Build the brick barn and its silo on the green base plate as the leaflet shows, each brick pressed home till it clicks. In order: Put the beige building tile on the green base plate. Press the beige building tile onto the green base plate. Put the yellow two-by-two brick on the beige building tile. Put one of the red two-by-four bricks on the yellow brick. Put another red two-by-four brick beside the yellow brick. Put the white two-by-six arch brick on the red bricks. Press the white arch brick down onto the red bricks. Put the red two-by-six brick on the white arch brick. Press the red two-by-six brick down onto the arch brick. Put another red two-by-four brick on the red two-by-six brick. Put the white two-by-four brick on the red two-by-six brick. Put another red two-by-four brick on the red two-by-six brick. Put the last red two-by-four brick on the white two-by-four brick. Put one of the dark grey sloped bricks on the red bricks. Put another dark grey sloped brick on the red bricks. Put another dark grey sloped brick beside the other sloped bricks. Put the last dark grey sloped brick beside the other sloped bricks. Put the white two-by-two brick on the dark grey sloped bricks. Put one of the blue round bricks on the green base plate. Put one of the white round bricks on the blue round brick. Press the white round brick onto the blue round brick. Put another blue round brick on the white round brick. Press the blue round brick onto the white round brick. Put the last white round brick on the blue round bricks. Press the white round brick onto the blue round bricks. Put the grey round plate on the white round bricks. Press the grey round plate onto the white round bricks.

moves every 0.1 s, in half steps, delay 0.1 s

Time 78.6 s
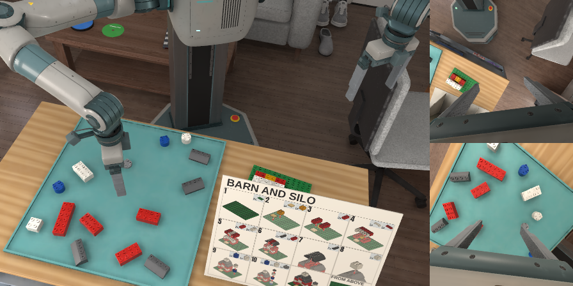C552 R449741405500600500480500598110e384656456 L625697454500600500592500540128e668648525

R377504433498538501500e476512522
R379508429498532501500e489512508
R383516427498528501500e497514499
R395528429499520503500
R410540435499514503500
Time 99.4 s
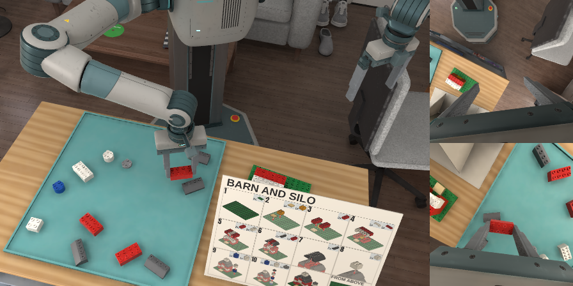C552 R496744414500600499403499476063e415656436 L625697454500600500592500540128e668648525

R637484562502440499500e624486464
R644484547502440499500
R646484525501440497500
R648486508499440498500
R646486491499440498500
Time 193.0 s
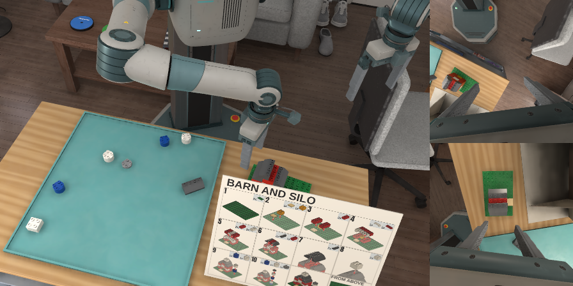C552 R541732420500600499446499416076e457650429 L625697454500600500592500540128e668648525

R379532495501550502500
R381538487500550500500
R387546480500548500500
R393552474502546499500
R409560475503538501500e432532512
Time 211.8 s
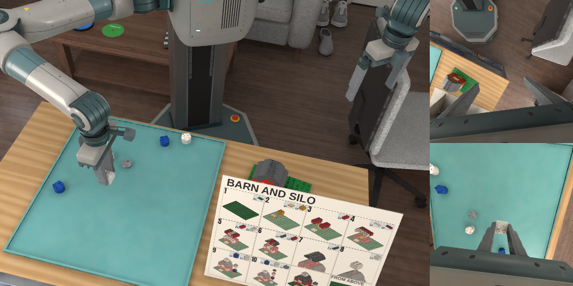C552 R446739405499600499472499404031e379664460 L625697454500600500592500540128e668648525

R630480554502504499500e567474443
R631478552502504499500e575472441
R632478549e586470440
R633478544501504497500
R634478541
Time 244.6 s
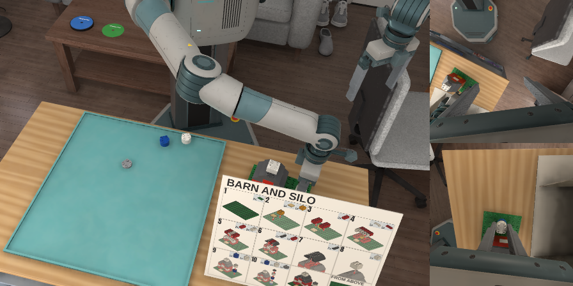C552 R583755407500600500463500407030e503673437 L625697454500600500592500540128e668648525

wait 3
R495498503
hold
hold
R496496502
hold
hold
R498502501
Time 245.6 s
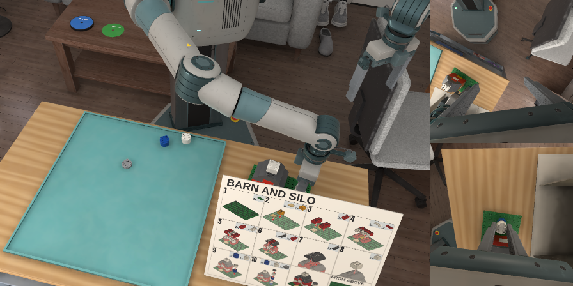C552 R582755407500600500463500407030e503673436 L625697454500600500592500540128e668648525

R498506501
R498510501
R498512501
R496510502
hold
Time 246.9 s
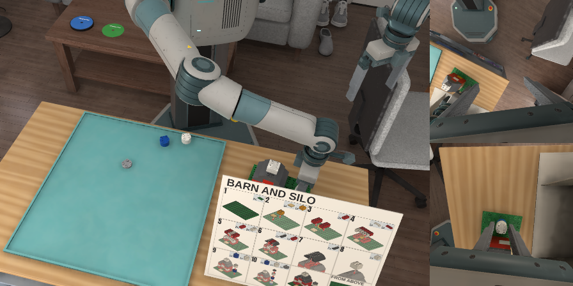C552 R582757407500600500463500407040e503674436 L625697454500600500592500540128e668648525

R496484502
R497464504
R498454501
hold
hold
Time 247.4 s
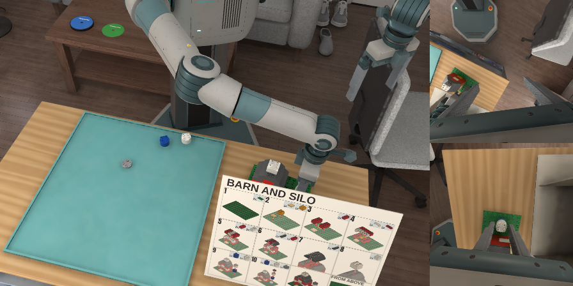C552 R582754407500600500463500407040e502672436 L625697454500600500592500540128e668648525

R499494503
hold
R497496504500498500469
hold
R496498502
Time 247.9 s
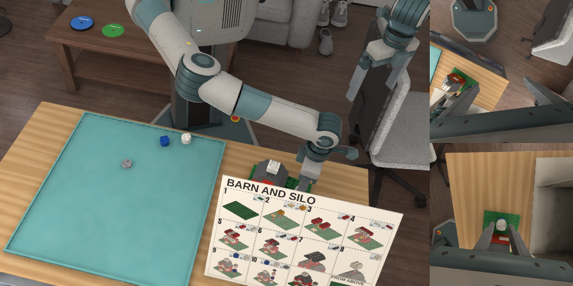C552 R583752407500600500463500407040e503671436 L625697454500600500592500540128e668648525

hold
hold
R496504502
R496512502
R496522502
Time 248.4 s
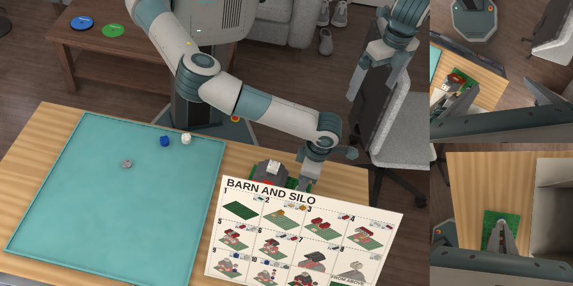C552 R582752407500600500464500407009e503671436 L625697454500600500592500540128e668648525

R498526501
R498524501
hold
hold
R498506501
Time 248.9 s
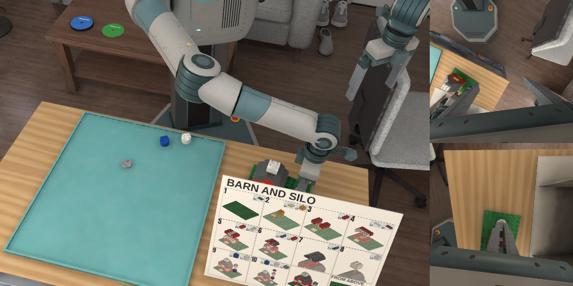C552 R582754407500600500464500407009e503673437 L625696455500600500592500540128e668648525

R496490502e505488502
R495456503e503466501
R489418506500498500537e493448499
R475384513498492501500
R458376523500488500500
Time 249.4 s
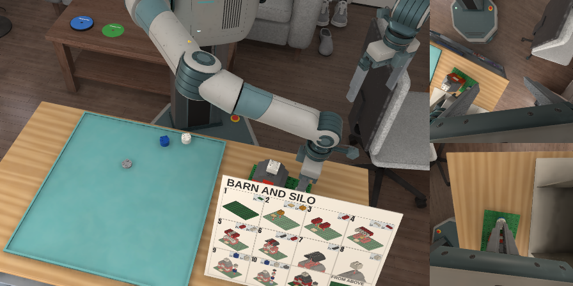C552 R582751407500600501464500407009e502668436 L625697454500600500592500540128e668648525

R433388532500482500500
R409410543500478500500
R391438550500476500500
R379464557503476501500
R372488561503476501500
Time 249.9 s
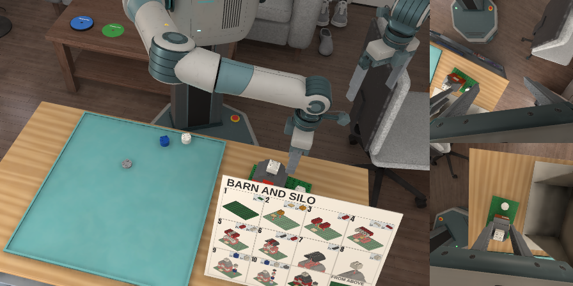C552 R569728414500600499476499403046e485653432 L625697454500600500592500540128e668648525

R370504562503476501500
R371514564503476501500
R370518562503476501500
R370518562503474501500
R368518563503474501500e381506508
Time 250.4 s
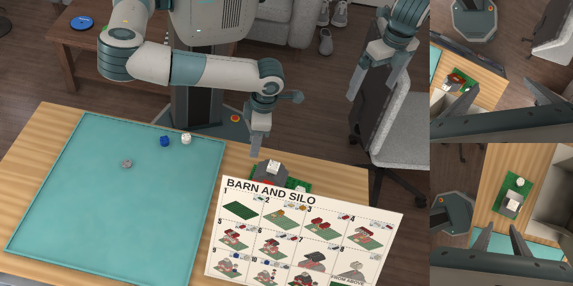C552 R542728426501600499493499400046e457650429 L625697454500600500592500540128e668648525

R371518564503474501500
R371520564501476502500
R370520562502476504500
R370520562502476504500
R370524562503476501500
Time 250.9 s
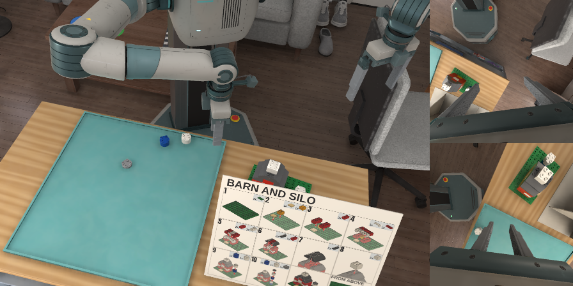C552 R516731438501600499511499401046e431651432 L625697454500600500592500540128e668648525

R372528561503476501500e380526543
R373538560503476501500e383530548
R380548559501480502500
R396564552501484502500
R416576542501488502500
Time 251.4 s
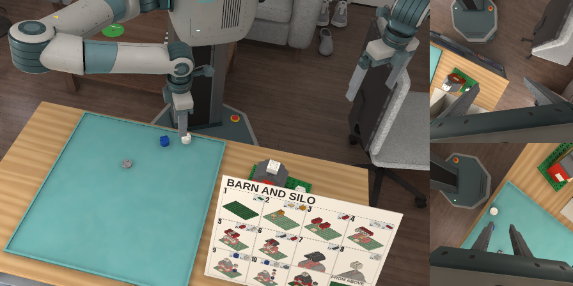C552 R489738450500600500528500404046e406657441 L625697454500600500592500540128e668648525

R445576528
R468568517
R486550508
R495532503
R499516503
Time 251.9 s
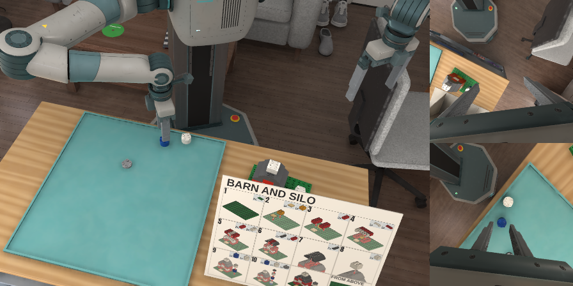C552 R478753455500600500533500405046e395668445 L625697454500600500592500540128e668648525

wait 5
R500500500
hold
hold
R501498502
hold
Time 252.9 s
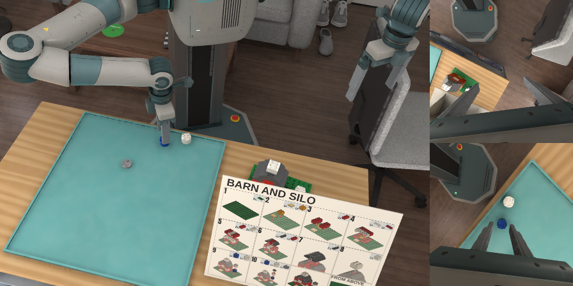C552 R478755455500600500533500405046e396669445 L625697454500600500592500540128e668648525

hold
R500512500e501502497
R500524500e504508495
R500532500
R501532502
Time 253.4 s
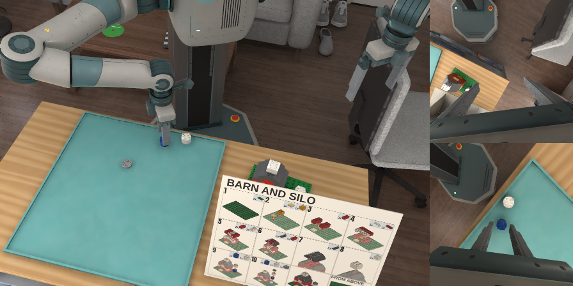C552 R478757455500600500533500405046e396670445 L625697454500600500592500540128e668648525

R501526502
R499520503
hold
R498504501
hold
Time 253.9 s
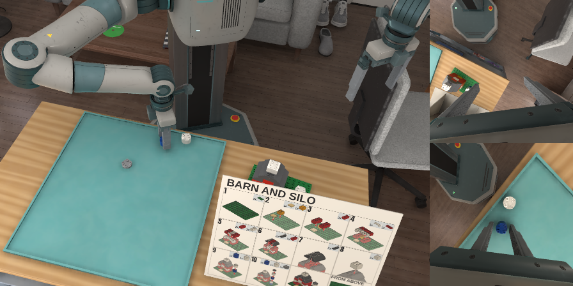C552 R478762455500600500533500405046e397673444 L625697454500600500592500540128e668648525

R500498500499500498460
R501498502499500498460
R499498503500500500462
hold
hold
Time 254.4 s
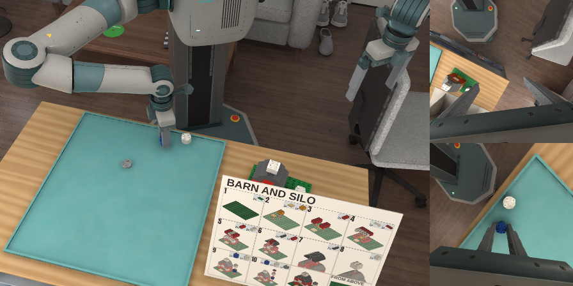C552 R478762455500600500533500405030e397673444 L625697454500600500592500540128e668648525

hold
R500486500
R500470500
R510440497499502498500
R523418492500504500500e519446492
R549406480500508500500
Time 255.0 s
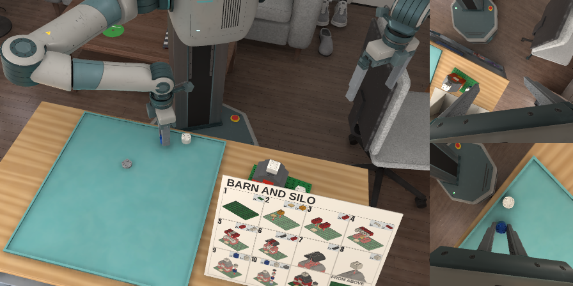C552 R478758455500600500532500405030e396671444 L625697454500600500592500540128e668648525

R575408466500512500500
R597420456500518500500
R610432451500522500500
R617446447500524500500e616458455
R622456447500524500500e621462459
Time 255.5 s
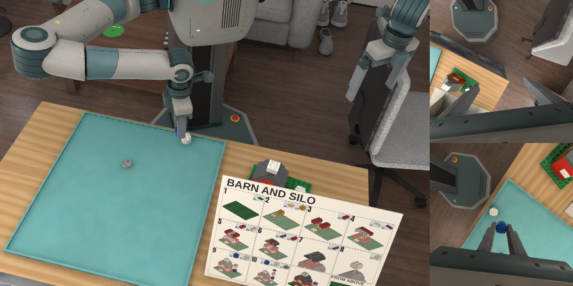C552 R494741447500600500523500403030e411659438 L625697454500600500592500540128e668648525

R622462445499524498500
R624466444499524498500
R624468444497524499500
R624468444497524499500
R624468444497524499500
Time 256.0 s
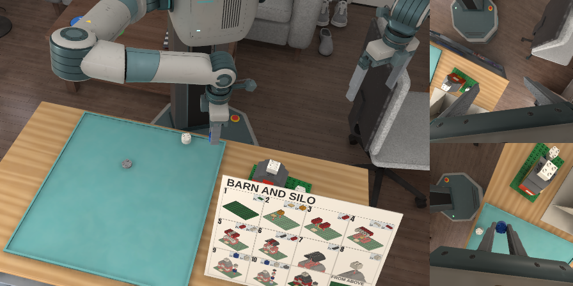C552 R520733436499600501505501400030e436652431 L625697454500600500592500540128e668648525

R624468444499524498500
R624470444498524496500
R623470442496524497500e623492504
R623472442496524497500e628494510
R623476442497524499500
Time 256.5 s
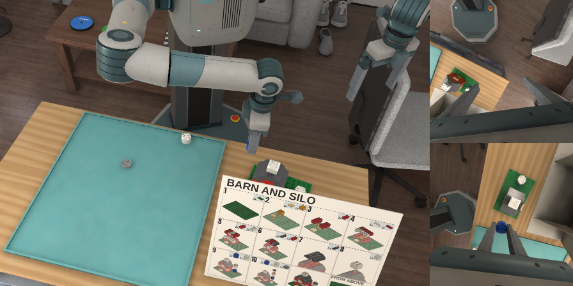C552 R546726424499600501488501401030e462650429 L625697454500600500592500540128e668648525

R623490442497524499500
R621510443497524499500
R610540447497522499500
R595570453496520497500
R568594465496514497500
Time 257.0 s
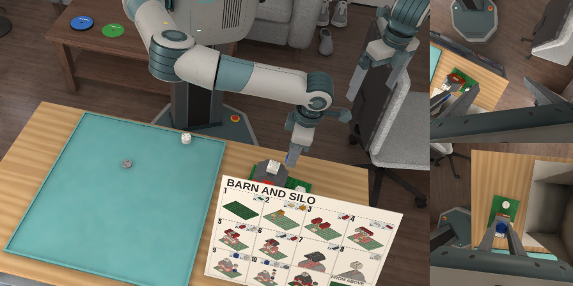C552 R572726412499600501471501404030e490654434 L625697454500600500592500540128e668648525

R544606476496510497500
R523598488497506499500
R508580493
R499554498
R496534500
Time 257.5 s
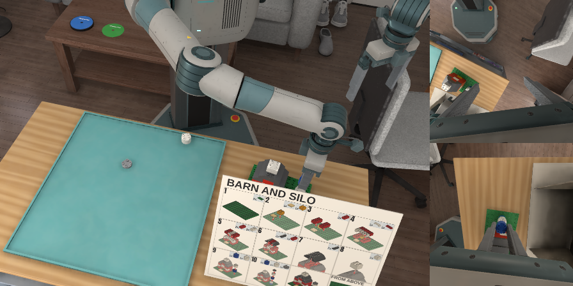C552 R583745408500600501464500407030e503667437 L625697454500600500592500540128e668648525

R496518502
hold
hold
hold
hold
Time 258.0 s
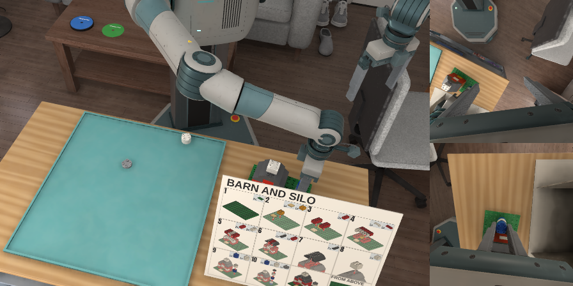C552 R583750407500600500464500407030e503670437 L625697454500600500592500540128e668648525

hold
hold
R495496503
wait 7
R496502502499500498500
R498506501
R496510500
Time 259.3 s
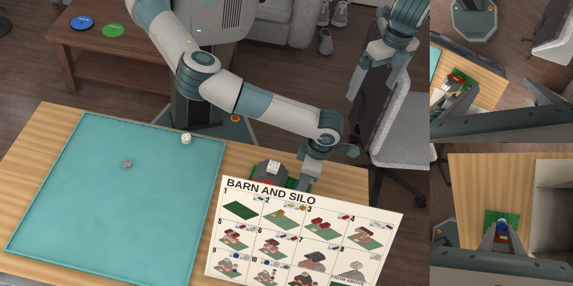C552 R583750407500600500464500407030e503670437 L625697454500600500592500540128e668648525

R498512501499500498500
R496510502
hold
hold
hold
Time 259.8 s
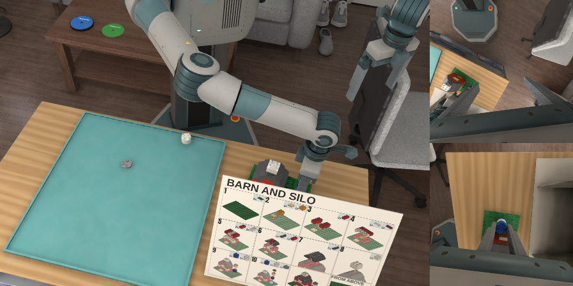C552 R582752407501600499464500407030e502671436 L625697454500600500592500540128e668648525

R496502502500500500510
hold
hold
hold
R499484503
R499464503
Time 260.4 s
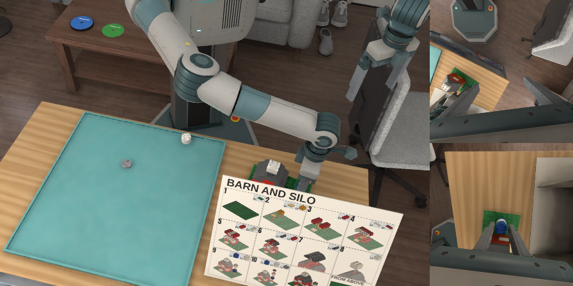C552 R582752407501600499464500407040e502671436 L625697454500600500592500540128e668648525

R499456503
R496468502501500502500
R496484502
hold
hold
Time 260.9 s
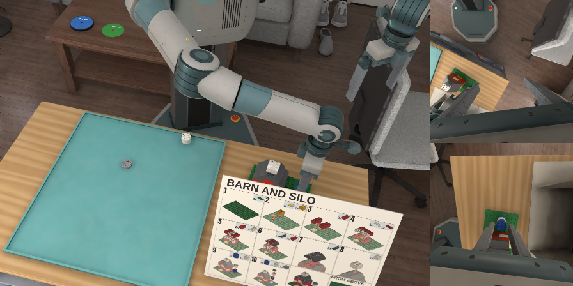C552 R582747407500600500464500407040e502668436 L625697454500600500592500540128e668648525

hold
R496498502500500500469
hold
hold
hold
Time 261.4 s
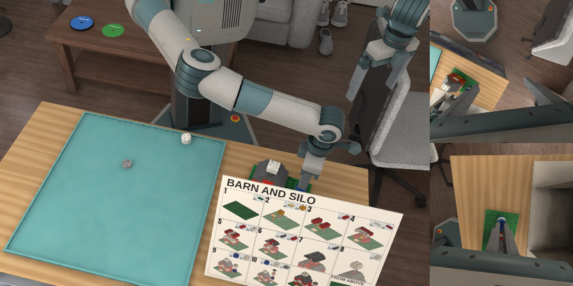C552 R582747407500600500464500407009e503668437 L625697454500600500592500540128e668648525

R498500501
R498508501
R498516501
R496524502
R496524502
hold
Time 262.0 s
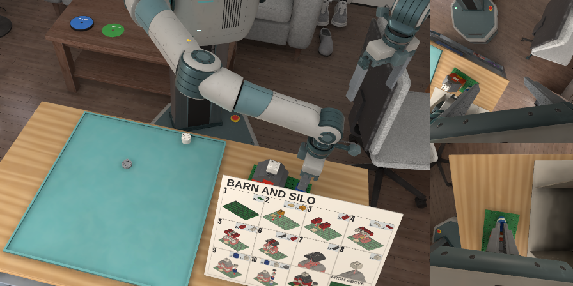C552 R583748407500600500464500407009e503669437 L625697454500600500592500540128e668648525

hold
hold
R496506502
R496490502
R493460504
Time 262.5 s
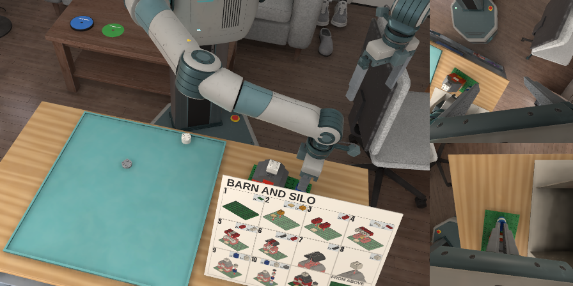C552 R583749407500600500464500407009e503670437 L625697454500600500592500540128e668648525

R489424508500498500537
R471394518500492500500
R451388531500486500500
R427404546500482500500
R405428556500480500500e396438477
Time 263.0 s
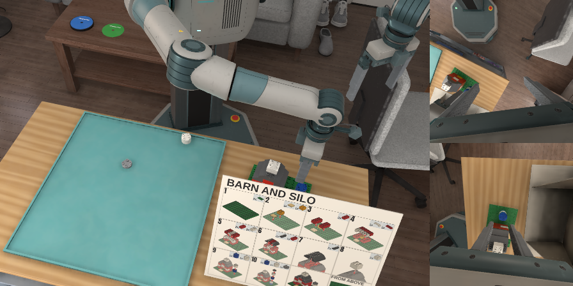C552 R578733410500600499468499405046e497660435 L625697454500600500592500540128e668648525

R391458567503478501500e383452477
R384480570503476501500e379468479
R381498574503476501500
R381508574503476501500
R381516574503476501500
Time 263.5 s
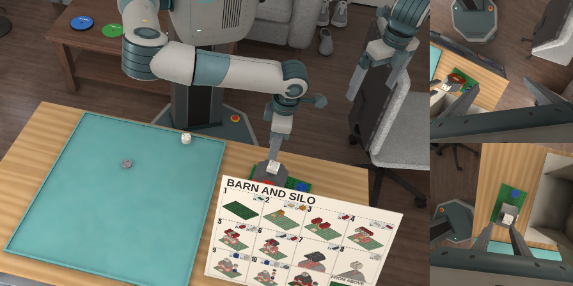C552 R556726423500600499484499401046e473650430 L625697454500600500592500540128e668648525

R380518572503476501500
R380520572503478501500
R381520574503478501500
R381520574501476502500
R381522574501476502500e398508513
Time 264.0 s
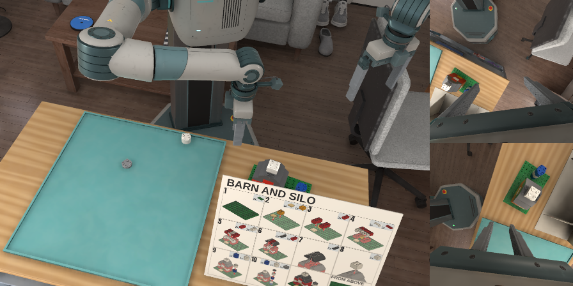C552 R531730438501600499501499400046e449650429 L625697454500600500592500540128e668648525

R380526572501476502500
R382532571503478501500
R385542569503478501500
R394556565503480501500
R410570556501484502500
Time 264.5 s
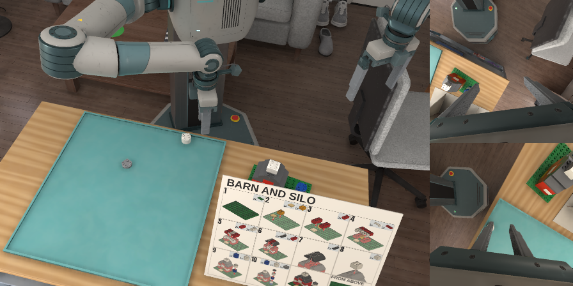C552 R507737452501600499517499402046e427653433 L625697454500600500592500540128e668648525

R429582546501490502500e450556509
R455578529501494502500e470552503
R475566516e493544499
R490548508
R497530504
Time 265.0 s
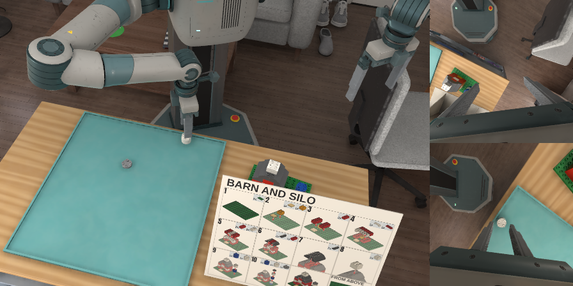C552 R495752459500600500523500403046e417664434 L625697454500600500592500540128e668648525

R499516503
R498506501
hold
hold
hold
hold
